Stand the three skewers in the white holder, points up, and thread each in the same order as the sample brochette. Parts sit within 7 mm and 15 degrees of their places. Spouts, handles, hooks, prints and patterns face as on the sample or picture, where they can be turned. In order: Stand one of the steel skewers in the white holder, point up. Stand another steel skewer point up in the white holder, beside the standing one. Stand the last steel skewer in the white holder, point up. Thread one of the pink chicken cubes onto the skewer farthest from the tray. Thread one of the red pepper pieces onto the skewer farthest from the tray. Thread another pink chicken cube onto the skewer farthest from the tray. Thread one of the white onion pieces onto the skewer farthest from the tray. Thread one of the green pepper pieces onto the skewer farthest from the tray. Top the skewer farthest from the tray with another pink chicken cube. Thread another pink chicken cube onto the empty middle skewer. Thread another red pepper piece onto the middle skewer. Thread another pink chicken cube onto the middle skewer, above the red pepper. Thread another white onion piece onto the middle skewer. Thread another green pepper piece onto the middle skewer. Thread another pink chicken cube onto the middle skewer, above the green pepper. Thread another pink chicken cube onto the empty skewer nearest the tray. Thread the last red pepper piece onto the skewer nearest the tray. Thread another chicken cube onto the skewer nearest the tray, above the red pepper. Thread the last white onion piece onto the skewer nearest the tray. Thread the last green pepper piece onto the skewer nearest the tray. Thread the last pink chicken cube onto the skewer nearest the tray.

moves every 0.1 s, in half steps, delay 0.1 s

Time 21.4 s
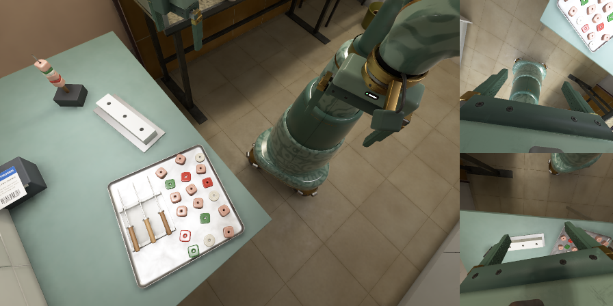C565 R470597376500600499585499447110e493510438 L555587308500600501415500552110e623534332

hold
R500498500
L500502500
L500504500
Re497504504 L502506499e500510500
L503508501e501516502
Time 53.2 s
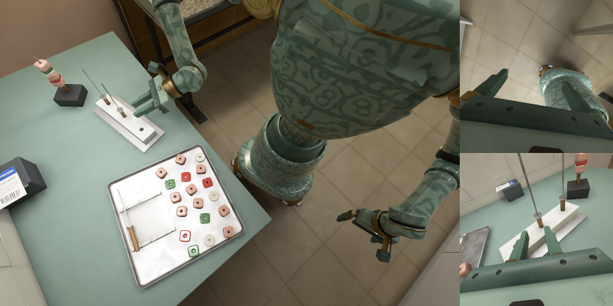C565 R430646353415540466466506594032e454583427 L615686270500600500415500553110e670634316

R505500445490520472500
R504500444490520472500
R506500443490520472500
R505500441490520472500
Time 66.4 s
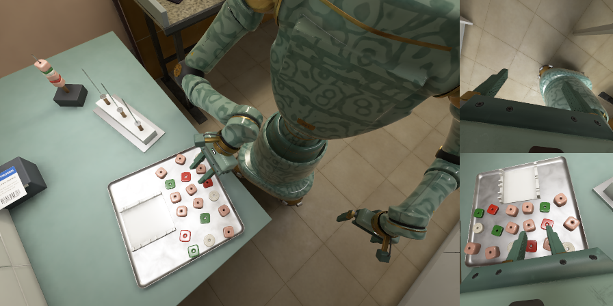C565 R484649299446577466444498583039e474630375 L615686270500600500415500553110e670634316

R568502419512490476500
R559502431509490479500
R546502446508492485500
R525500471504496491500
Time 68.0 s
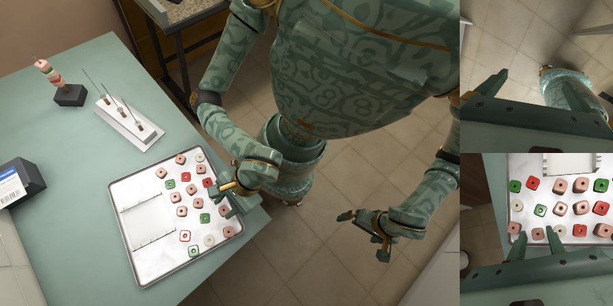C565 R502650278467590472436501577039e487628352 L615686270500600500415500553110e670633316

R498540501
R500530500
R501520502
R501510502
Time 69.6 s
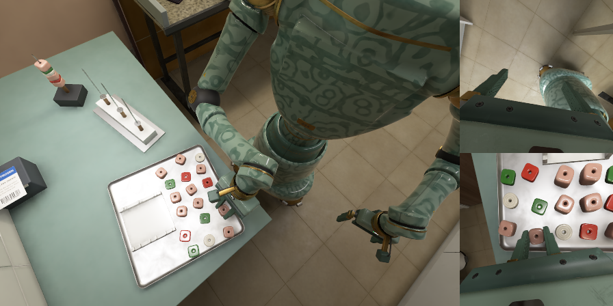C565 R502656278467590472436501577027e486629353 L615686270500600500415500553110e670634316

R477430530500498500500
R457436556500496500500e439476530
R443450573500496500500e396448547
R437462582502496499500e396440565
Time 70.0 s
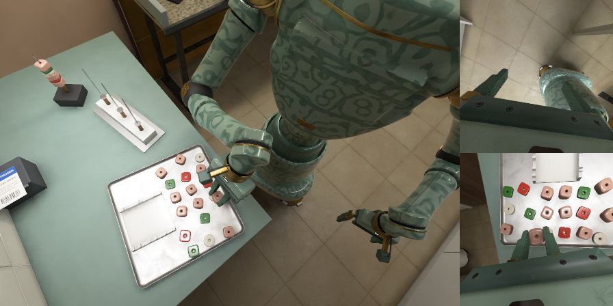C565 R494643288468590470434501575027e474623359 L615686270500600500415500553110e670634316

R436468585502496499500
R436466585502494499500
R436468585503494501500
R436468585503496501500e461468602
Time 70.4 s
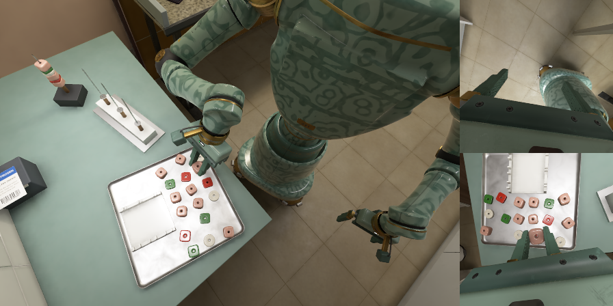C565 R482636304469590469431501572027e462617373 L615686270500600500415500552110e670633316

R436466585500496500500
R437468587500494500500
R434468586502494499500e483442624
R435468583502496499500e492428624
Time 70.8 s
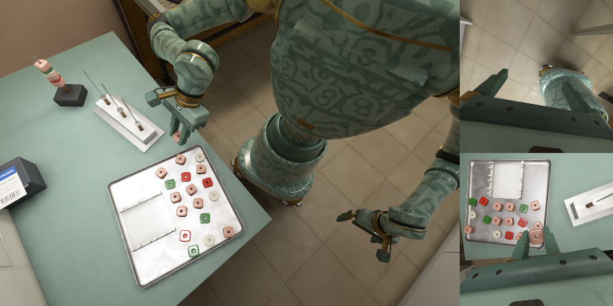C565 R468629323471590468428501569027e455608398 L615686270500600500415500553110e670633316

R444472570501496502500e501422610
R452474555501496502500e511444587
R453474547500496500500e525484566
R442472553500496500500e539528554
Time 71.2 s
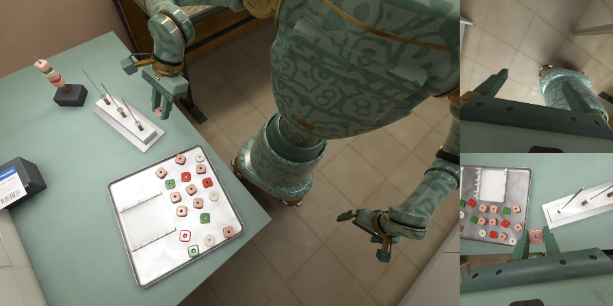C565 R456623337472590467426501567027e455594422 L615686270500600500415500552110e670634316

R424468562501496502500e545552539
R415466562501496502500e536542526
R411466558501496502500e523526513
R407466551501496502500
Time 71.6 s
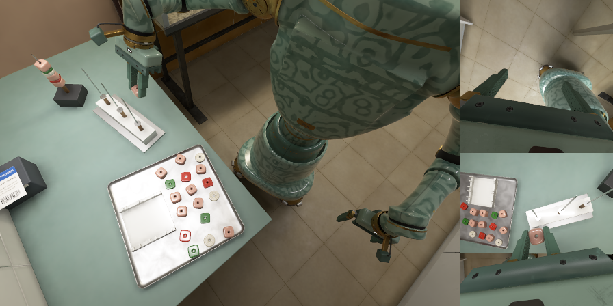C565 R439616350473590466423501564027e464602431 L615686270500600500415500552110e670634316

R406468545501496502500
R414470538501496502500
R430476530
R459486517500498500500
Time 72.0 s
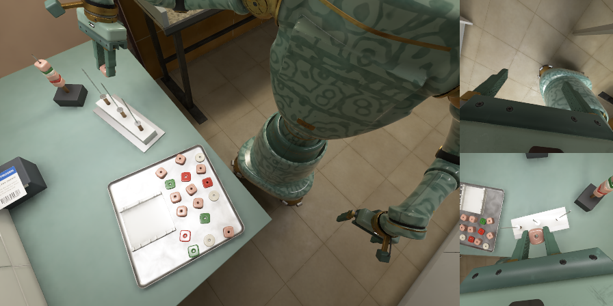C565 R420610359474590465420501561027e464602431 L615686270500600500415500553110e670634316

hold
hold
hold
hold
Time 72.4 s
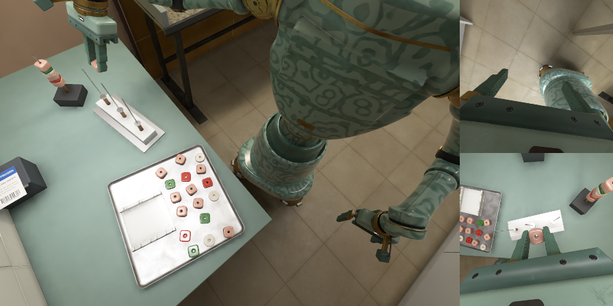C565 R416609361475590465420501560027e462600430 L615686270500600500415500553110e670634316

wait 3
R478502505500502500492
R455504508
R442504510
R440500511
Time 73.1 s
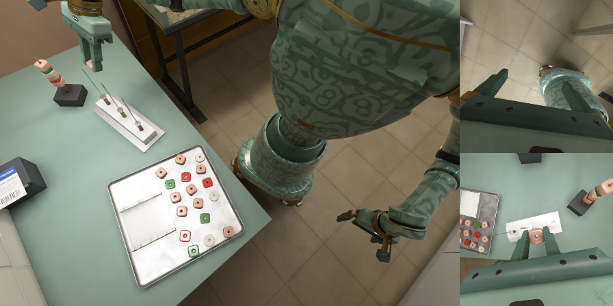C565 R410609362475590465420501561027e461599428 L615686270500600500415500553110e670634316

R457502509499500503500e491502482
R476508506
R489518501
R497532499
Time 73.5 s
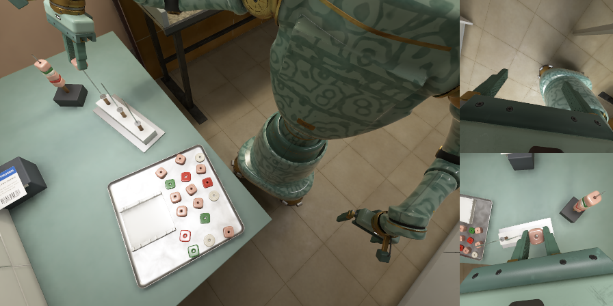C565 R402610363474590465420501560027e459600426 L615686270500600500415500553110e670633316

R500556500
R501586502
R500614500
R500620500e541576474
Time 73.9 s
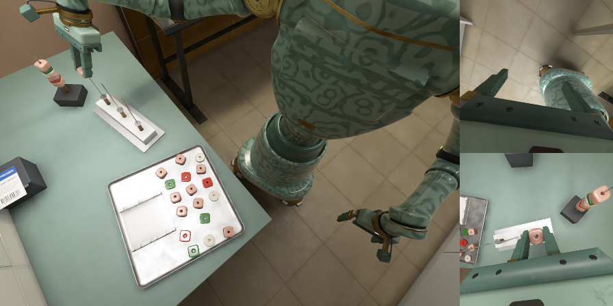C565 R402622363473589464420500560027e465611423 L615686270500600500415500552110e670633316

R500610500e538566473
R502594499e532550479
R500564500
hold
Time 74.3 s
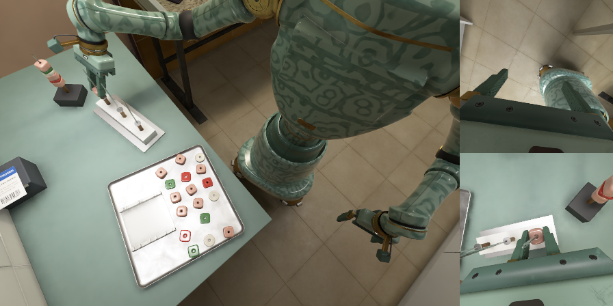C565 R402640363473589464420500561027e471622419 L615686270500600500415500553110e670634316

hold
hold
R501508502
R501502502503500496511
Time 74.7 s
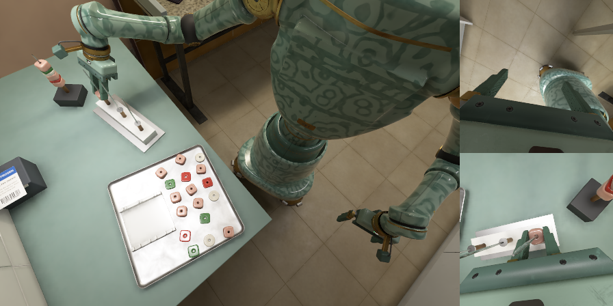C565 R401641363473589464420500561027e471622419 L615686270500600500415500553110e670634316

R500500500
R502498499500500500500
R503498501
R503498505
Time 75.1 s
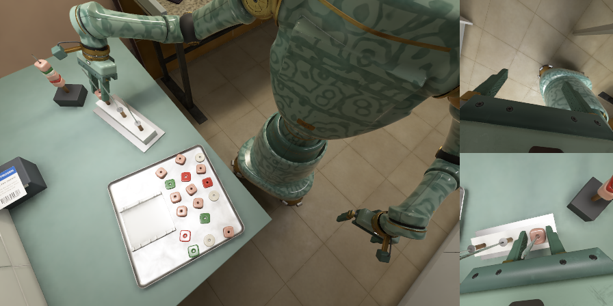C565 R402642363474590465420501561038e471621419 L615686270500600500415500553110e670634316

R518490527
R539484545500498500500
R565486538500494500500
R583492517500488500500e548516536
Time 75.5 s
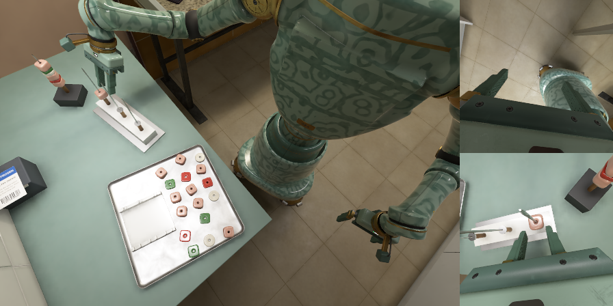C565 R408639369474590464420500560038e474622424 L615686270500600500415500553110e670634316

R590502482500482500500e540518520
R589510449501478497500e526514507
R586514435501476497500e517512498
R585514433499476498500e512512494
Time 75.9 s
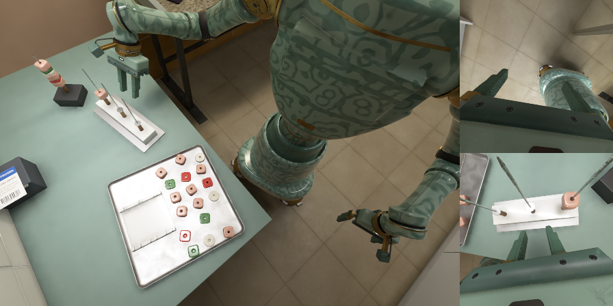C565 R429641362480590461411500546038e484626429 L615686270500600500415500552110e670633316

R586516431499476498500e505514488
R581514426499476498500e497512481
R576512420500476500500e489512470
R570512418500476500500e483512459
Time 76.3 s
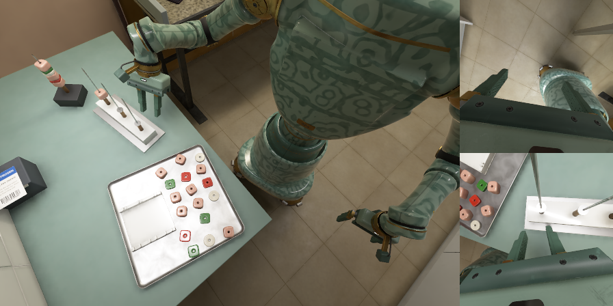C565 R444644348486590459405500532038e484628427 L615686270500600500415500553110e670634316

R566512414499476498500e480514449
R561512409499476498500e479514439
R557512407497476499500e481516429
R555512406497476499500e487518419
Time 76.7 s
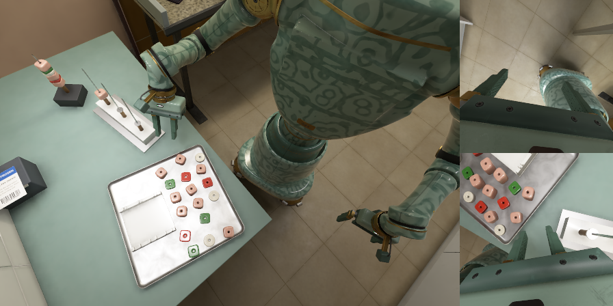C565 R458647329494590457401500515038e480631416 L615686270500600500415500552110e670634316

R552510405500476500500e495520412
R549510409500476500500e501516411
R545508418498478501500e507514422
R536506434498484501500e509510439
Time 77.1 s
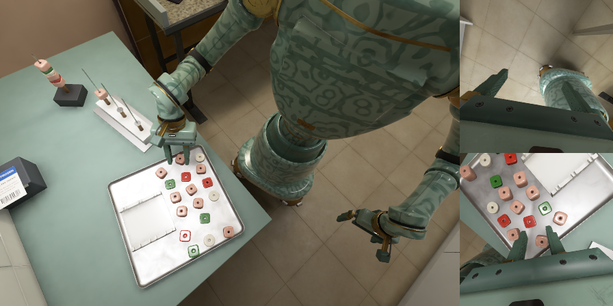C565 R470649309502590457400500497038e478634397 L615686270500600500415500553110e670634316

R520502465
R506500490
R502500499499498498500
hold
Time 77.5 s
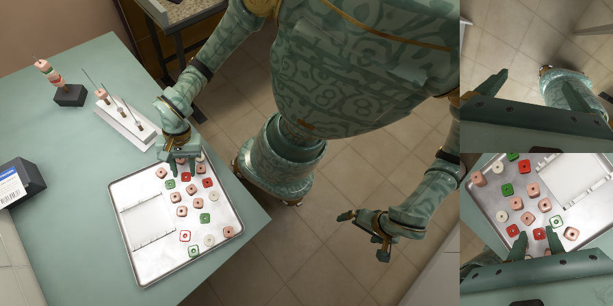C565 R473650302504590457400500492038e480636389 L615686270500600500415500553110e670634316

hold
R499522503
R499544503
R498544501
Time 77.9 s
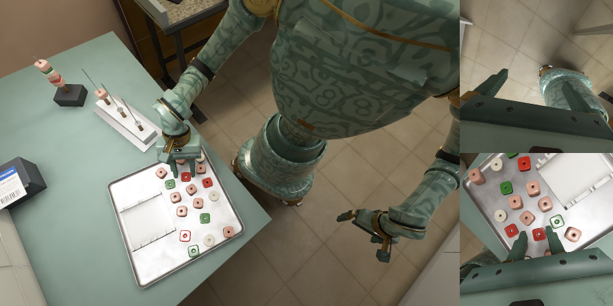C565 R473654302505590457400501491038e480636389 L615686270500600500415500553110e670634316

R500532500e523514506
R501518502498498501500
R501510502
hold
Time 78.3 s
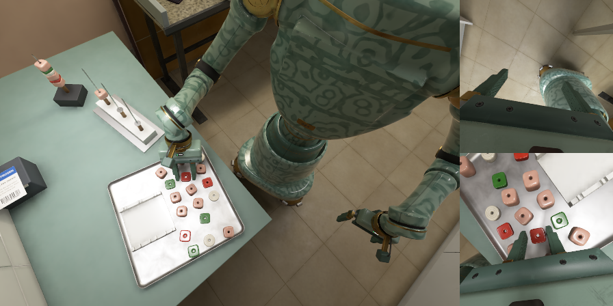C565 R473660302505590456400501490038e485639391 L615686270500600500415500553110e670634316

R500500500
R500500500500500500495
hold
R500498500500500500495
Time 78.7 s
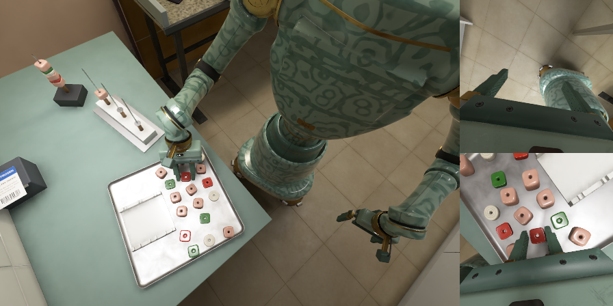C565 R473660302505590456400501490033e485639391 L615686270500600500415500553110e670634316

hold
R500498500500500500495
hold
hold
R501500502
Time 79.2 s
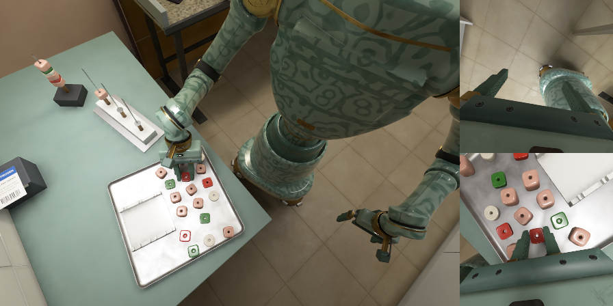C565 R473660302505590456400501490028e485639391 L615686270500600500415500553110e670634316

R501500502500500500495
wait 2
R500464500
R497432506500502500500e465480489
R482426530500510500500e458472511
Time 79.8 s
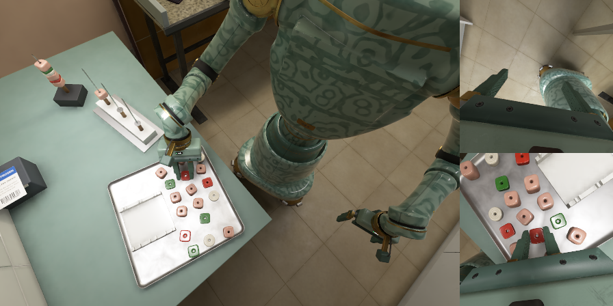C565 R473655302504590456400500491027e483638391 L615686270500600500415500552110e670634316

R465430554500516500500e452466538
R454438576500520500500e454460563
R449450583502524499500e463458576
R448454586502526499500e473456577
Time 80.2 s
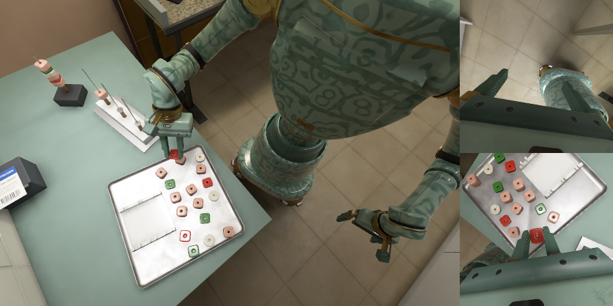C565 R463639317497590456400500506027e472629403 L615686270500600500415500553110e670634316

R446454587502526499500e479456581
R446456587500524500500e486456577
R445454585500526500500e493458573
R441452582502526499500e497460560
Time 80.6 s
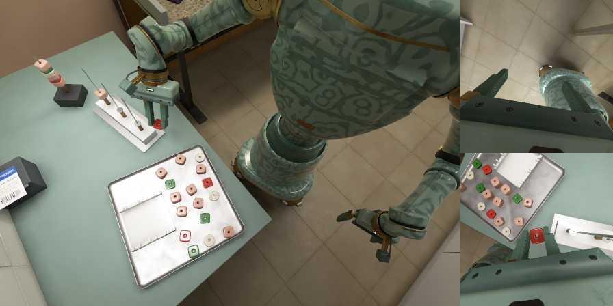C565 R453630334490589456403501523027e470622416 L615686270500600500415500553110e670634316

R435452579502526499500e498462548
R426454570502526499500e494464537
R418452563503528501500e487462527
R413452554501528502500
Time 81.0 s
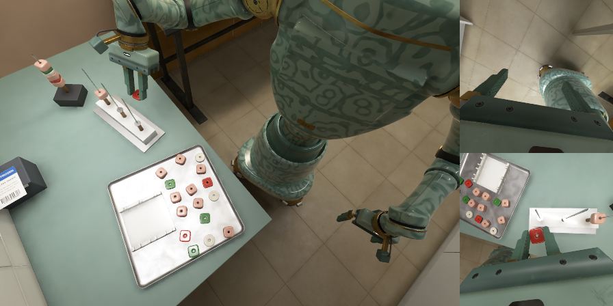C565 R438620350483590459409501542027e469614427 L615686270500600500415500552110e670634316

R411452546500526500500
R419458535500522500500
R432466526501520502500
R460482514
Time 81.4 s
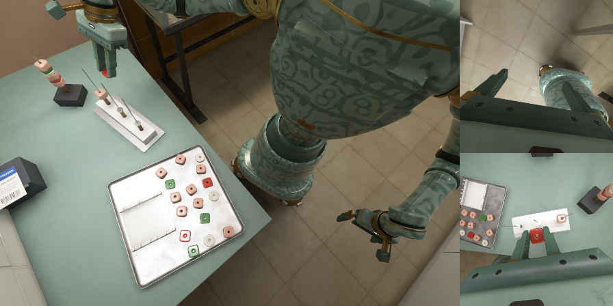C565 R420610359476590463418502557027e464605429 L615686270500600500415500552110e670633316

hold
hold
hold
R476502506500500500504
R451504510
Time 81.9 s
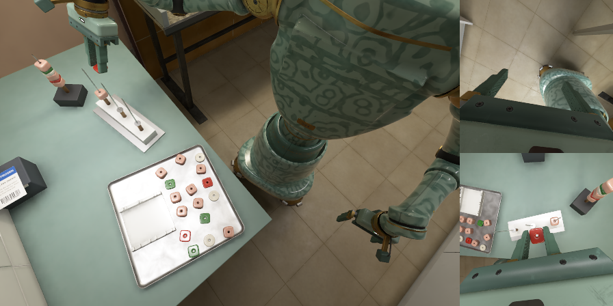C565 R416609360474590464420501560027e462602428 L615686270500600500415500553110e670633316

R438502512500502500500e486500478
R441502513501502502500e486498478
R455504510
R473510505
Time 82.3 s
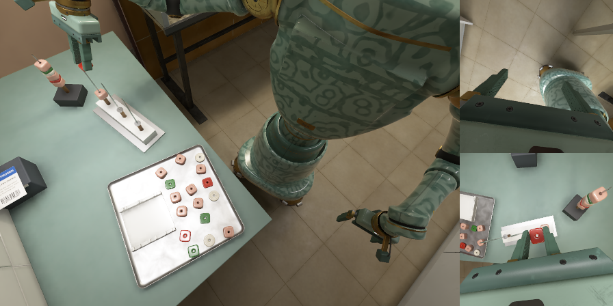C565 R404610362475590465420501560027e460602425 L615686270500600500415500553110e670634316

R488520502
R496530502
R501548502
R503572501
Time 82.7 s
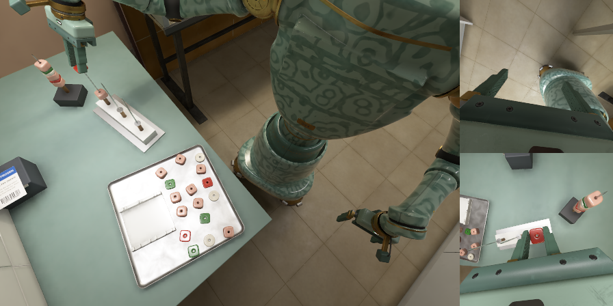C565 R401614363474590465420500560027e460604423 L615686270500600500415500553110e670633316

R500588500
R500590500e534564475
R500582500
R500566500
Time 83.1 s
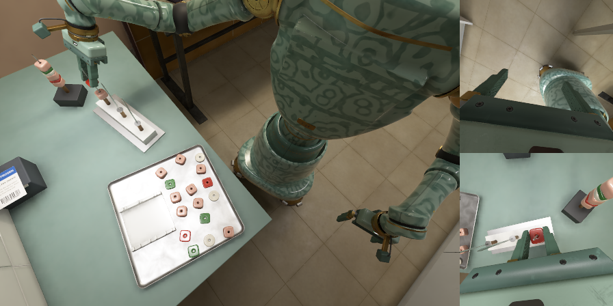C565 R401629363474590464420500560027e466616419 L615686270500600500415500553110e670634316

R500540500
R500518500
hold
hold
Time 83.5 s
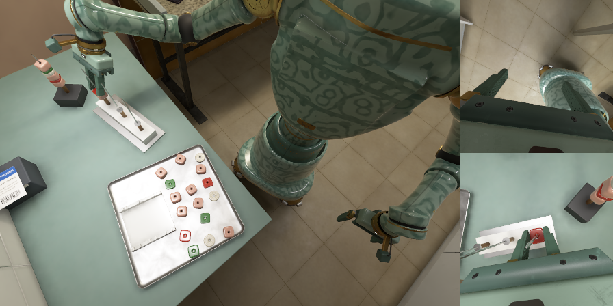C565 R401637363473590464420500560027e469621417 L615686270500600500415500553110e670634316

R500506500
R500500500502500499511
hold
hold
R501498502
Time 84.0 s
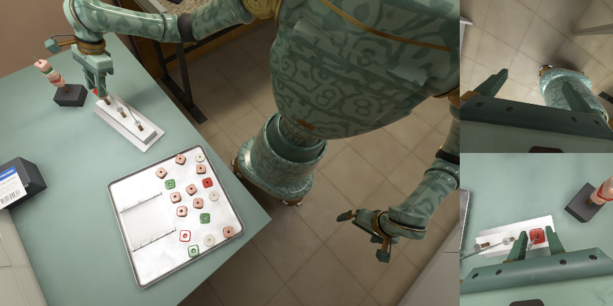C565 R401637363474590465420500560038e469620418 L615686270500600500415500553110e670634316

R503496505
R518490527
R540486547
R565488538500496500500e544516540
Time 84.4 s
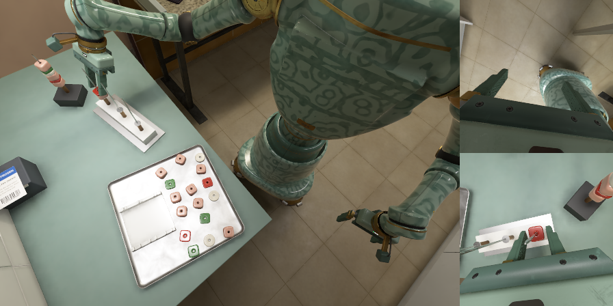C565 R402636365474590465420500560038e470620420 L615686270500600500415500553110e670634316

R585492516500490500500e548520536
R591502480500486500500e540518524
R589512449499482498500e526514511
R587516437499480498500e519514501
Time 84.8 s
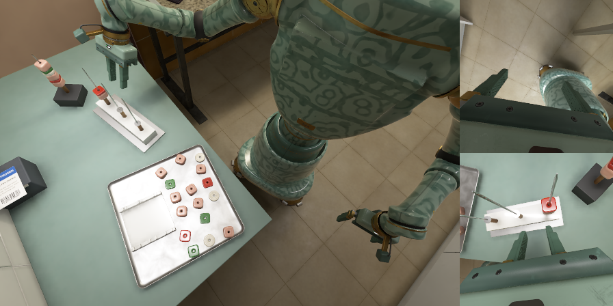C565 R419635369475590463417499555038e480624427 L615686270500600500415500553110e670634316

R589518433499480498500e515514494
R588516431499480498500e511512490
R587516432499480498500e506512486
R584516427499480498500e496512475
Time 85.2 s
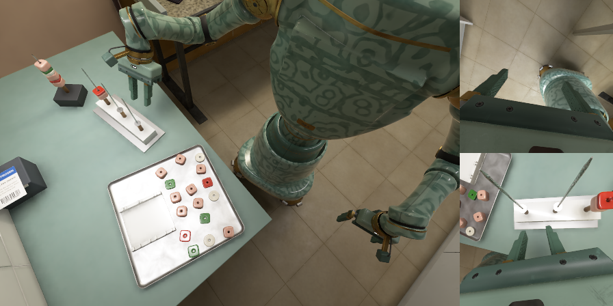C565 R440639353481590460409499541038e484628426 L615686270500600500415500553110e670634316

R579514423499480498500e489512465
R571514420500478500500e483512455
R567514416500478500500e483516441
R561514409499480498500e483518428
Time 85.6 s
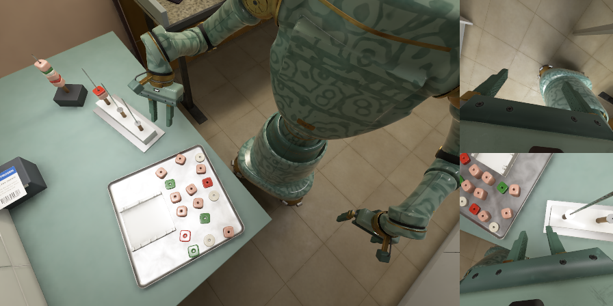C565 R455642338487590458404499529038e482630420 L615686270500600500415500553110e670634316

R557514405499480498500e487520419
R551512403499480498500e495520412
R548512403498480501500e504518408
R547512401498480501500e512516406
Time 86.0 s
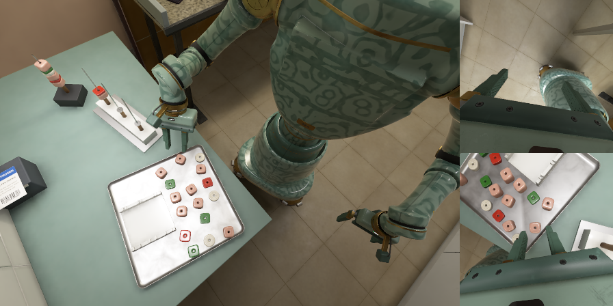C565 R467645318494590457401500514038e479634402 L615686270500600500415500553110e670634316

R546512402499480498500e516514406
R546512402499480498500e522508407
R545512404498482501500e525504415
R541510415498484501500e525500426
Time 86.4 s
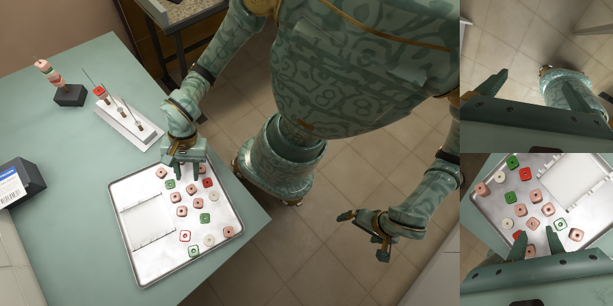C565 R477648296501590457400500499038e482637381 L615686270500600500415500553110e670634316

R533508433498486501500
R519502463
hold
hold
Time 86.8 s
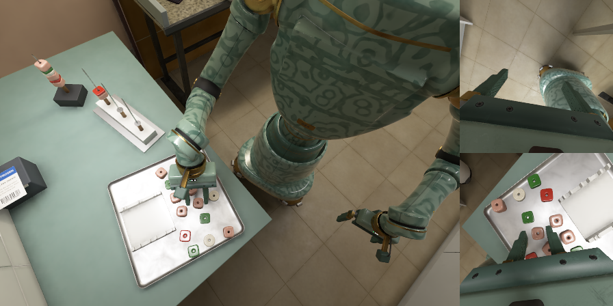C565 R484650282504590457401500489038e486636369 L615686270500600500415500553110e670634316

hold
R500522500
R498540501499500498500
R499540503
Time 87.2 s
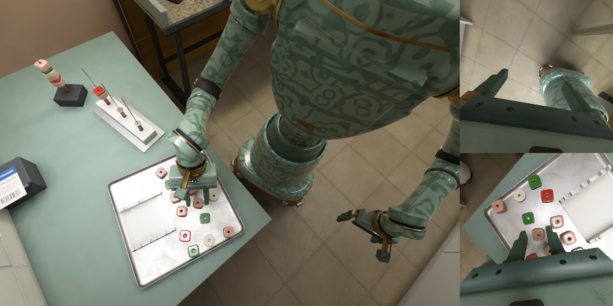C565 R484653282505590456401500489038e487637371 L615686270500600500415500552110e670634316

R501530502e513510511
R500518500e512506505
R500510500e505504502
hold
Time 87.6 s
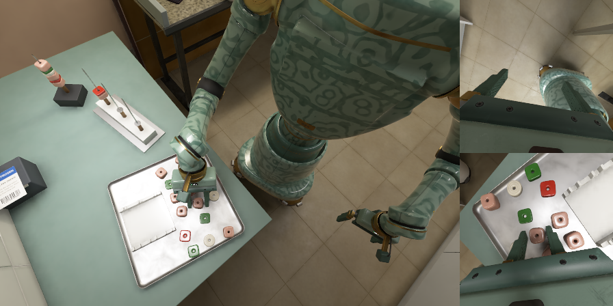C565 R484659282505590456401500490038e489638372 L615686270500600500415500553110e670634316

hold
hold
R501498502500500500494
hold
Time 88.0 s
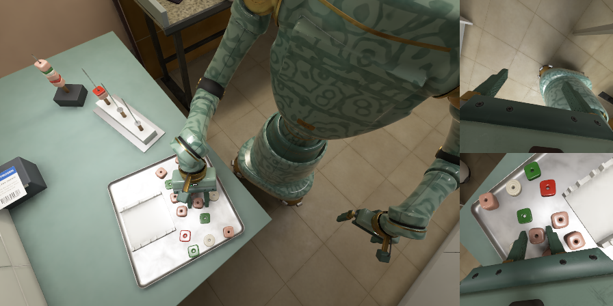C565 R484660282505590456401500490038e489639372 L615686270500600500415500553110e670634316

R500500500500500500494
R500500500500500500494
R500500500500498500494
hold
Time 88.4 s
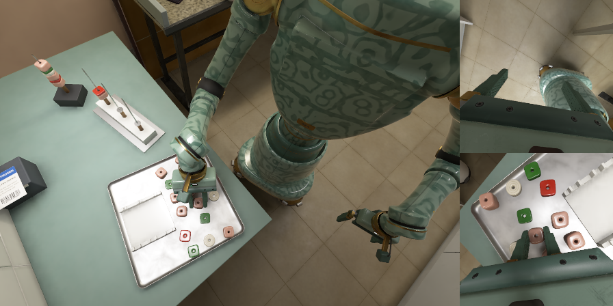C565 R484660282505590456401500489028e489639372 L615686270500600500415500553110e670634316

R500494500500500500494
R501466502
R498438505500502500500
R483430532500508500500e476486501
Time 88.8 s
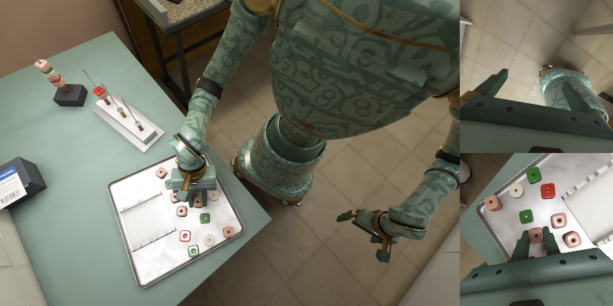C565 R484655282505590456401500489027e488638372 L615686270500600500415500553110e670634316

R465434559500514500500
R457448577500516500500
R452460586502518499500e456482566
R450464589502520499500e457478574
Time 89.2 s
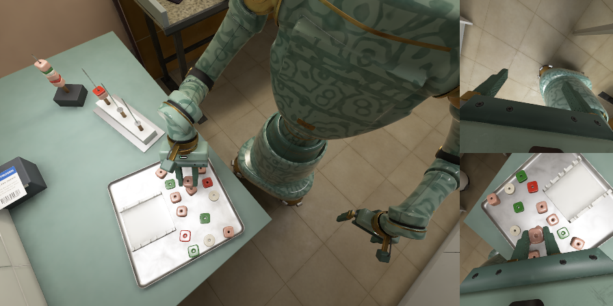C565 R475641298500589455400500501027e478634381 L615686270500600500415500553110e670634316

R448464590502522499500e457472581
R448466590502522499500e460466584
R448466590502520499500e467462587
R449464592502520499500e474460588
